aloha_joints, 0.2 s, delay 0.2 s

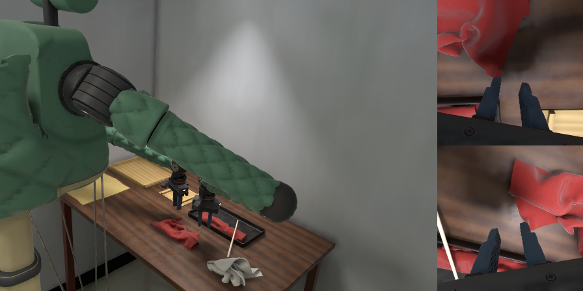R joints 51 47 -90 111 54 -73 38, 581 -184 83, 0 1 -100, -51 86 1, 28. L joints 48 30 -85 101 50 -81 58, 613 22 67, 0 0 -100, 25 97 0, 26. Torso joints 936. Base. Camera -443 -1088 957, 71 60 -35, 67 -74 9
[0.835, 0.526, -1.489, 1.769, 0.879, -1.413, 1.021, 0.24, 0.886, 0.826, -1.569, 1.939, 0.936, -1.283, 0.670, 0.26, 0.936, 0.000, 0.000, 0.000]

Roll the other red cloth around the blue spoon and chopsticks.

[0.829, 0.520, -1.484, 1.768, 0.875, -1.420, 1.048, 0.24, 0.886, 0.827, -1.569, 1.939, 0.936, -1.283, 0.670, 0.26, 0.936, 0.000, 0.000, 0.000]
